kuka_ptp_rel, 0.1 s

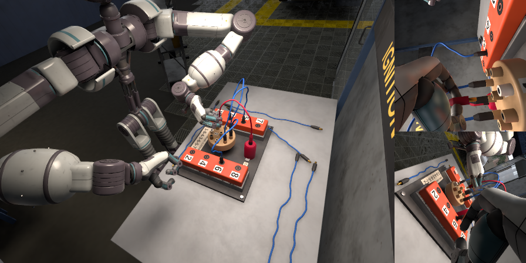R joints 110 93 -120 124 126 -36 -99, 471 -334 192, 48 17 -86, -10 98 15, 6, tips 24 39 133, 26 77 135, 8 54 93. L joints 92 29 -128 139 -22 -97 47, 501 9 184, 87 32 -39, -42 89 -20, 0, tips 21 -45 131, 27 -72 134, 9 -56 79. Torso joints 562. Base. Camera 800 -596 807, -43 57 -70, 87 48 -14

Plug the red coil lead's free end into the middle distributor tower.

R: PTP_REL {A1 0.01, A2 0.04, A3 0.02, A4 0.05, A5 -0.06, A6 0.00, A7 0.05}
R: GRIP(5.8)
L: PTP_REL {A1 -1.71, A2 0.88, A3 0.89, A4 -0.62, A5 -1.47, A6 0.91, A7 -0.52}
